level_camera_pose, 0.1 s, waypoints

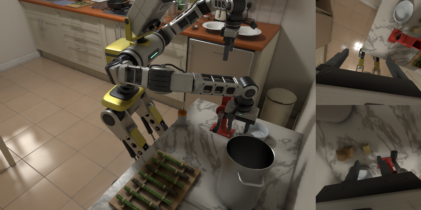R 306 620 690, 5 100 8, -86 1 51, 50. L 321 435 1020, 0 100 0, -42 0 -91, 110. Base. Camera 1539, -1 58 81, 100 1 0
R577655423505600508414501551050 L580609505500600500458500409110 B500500500

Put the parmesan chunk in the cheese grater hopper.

R577656423505600506413501549050
